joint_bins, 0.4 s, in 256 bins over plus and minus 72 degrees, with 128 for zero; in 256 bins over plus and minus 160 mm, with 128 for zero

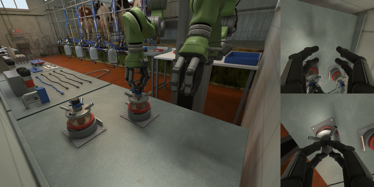R joints -24 5 79 15 42 -123 89, 532 3 157, -1 0 -100, 92 -38 0, 2, tips 19 -12 146, 18 6 146, -18 11 147, -18 -6 146. L joints 4 -6 50 85 48 -132 -134, 571 230 215, 41 2 -91, 91 2 41, 46, tips 19 31 147, 18 -30 147, -18 -31 146, -18 31 146. Torso joints 812. Base. Camera 928 365 383, -67 -60 -44, -65 76 -4

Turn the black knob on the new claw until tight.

128 129 128 128 129 127 147 1 127 129 130 128 128 128 128 125 126 128 128 126 128 127 130 127 128 128 128 93 128 128 128 128 128 128 128 128 128 128 128 128 127 128 128 128
